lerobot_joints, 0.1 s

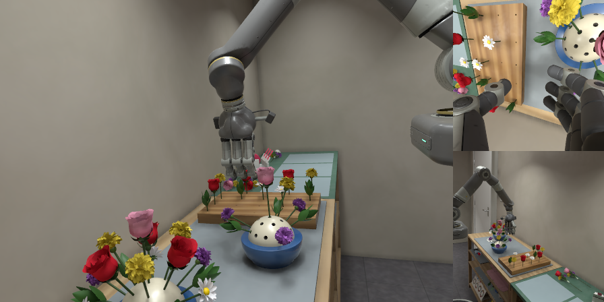R joints 2 33 14 105 -51 63 -73, 586 -6 239, -1 -34 -94, 0 94 -34, 58, tips 0 -41 176, 30 39 178, 0 40 178, -30 40 178. Torso joints 864. Base. Camera 321 837 426, 35 -92 -16, -94 -34 -9
{"j1.pos": 2.1, "j2.pos": 32.7, "j3.pos": 14.5, "j4.pos": 104.7, "j5.pos": -51.4, "j6.pos": 62.8, "j7.pos": -73.1, "grip.pos": 38, "thumb_x.pos": 0.0, "thumb_y.pos": -41.4, "thumb_z.pos": 175.7, "index_x.pos": 30.3, "index_y.pos": 39.2, "index_z.pos": 177.7, "middle_x.pos": 0.0, "middle_y.pos": 39.6, "middle_z.pos": 178.2, "ring_x.pos": -30.3, "ring_y.pos": 39.5, "ring_z.pos": 178.2, "t1.pos": 864.1, "forward.pos": 0.0, "left.pos": 0.0, "turn_left.pos": 0.0}

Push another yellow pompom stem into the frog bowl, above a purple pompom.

{"j1.pos": 11.3, "j2.pos": 26.1, "j3.pos": 14.7, "j4.pos": 115.3, "j5.pos": -47.5, "j6.pos": 47.8, "j7.pos": -73.1, "grip.pos": 38, "thumb_x.pos": 0.0, "thumb_y.pos": -42.2, "thumb_z.pos": 175.7, "index_x.pos": 30.3, "index_y.pos": 39.3, "index_z.pos": 177.6, "middle_x.pos": 0.0, "middle_y.pos": 39.2, "middle_z.pos": 178.2, "ring_x.pos": -30.3, "ring_y.pos": 39.7, "ring_z.pos": 178.1, "t1.pos": 864.1, "forward.pos": 0.0, "left.pos": 0.0, "turn_left.pos": 0.0}
